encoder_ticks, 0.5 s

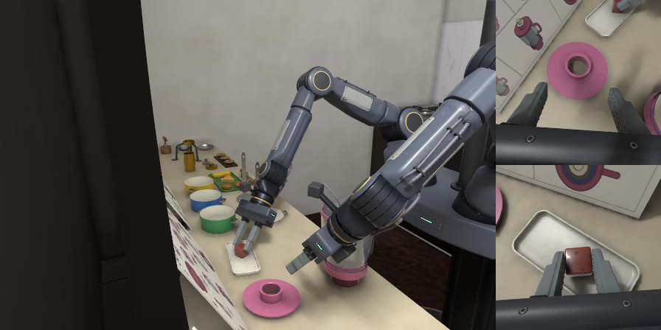R joints 1 62 -1 83 84 4 61, 665 -105 38, 56 32 -76, 50 -87 0, 30. L joints 4 47 -11 80 39 45 78, 620 178 147, 31 -57 -76, -88 -48 0, 70. Torso joints 513. Base. Camera 937 769 572, -30 -90 -31, -94 33 -3
2055,2753,2038,2995,3000,2090,2739,30,2093,2580,1926,2956,2496,2558,2941,70,513,0,0,2048

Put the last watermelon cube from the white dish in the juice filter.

2006,2740,1972,3002,2964,2135,2813,27,2093,2580,1926,2956,2496,2558,2940,70,513,0,0,2048
